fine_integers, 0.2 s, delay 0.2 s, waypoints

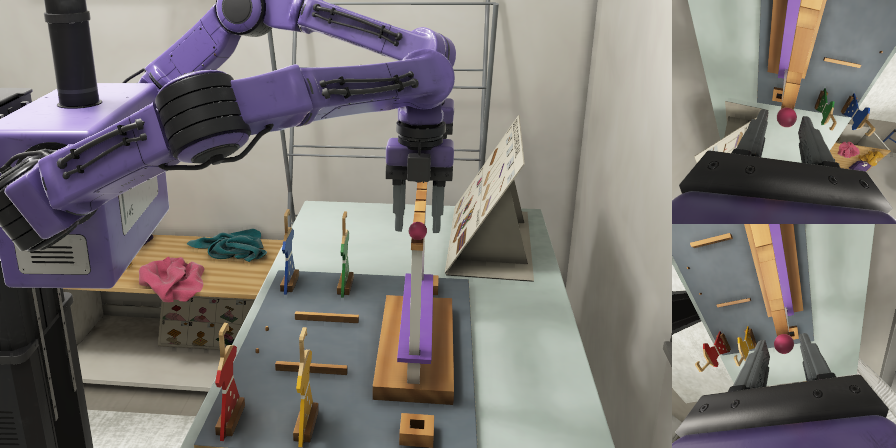R 581 -100 317, 0 0 -100, 100 -8 0, 44. L 605 173 319, 1 17 -98, -100 9 0, 44. Base. Camera 521 -1157 740, -5 93 -37, 100 5 -1
58053,-10035,31691,-23067,-21268,-7,4404,60524,17277,31857,-20236,22240,1807,4425,0,0,0

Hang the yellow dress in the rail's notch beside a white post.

52239,-13044,33672,-23811,-21958,1794,3804,59220,19112,35508,-16817,25085,1417,4505,12,0,-3
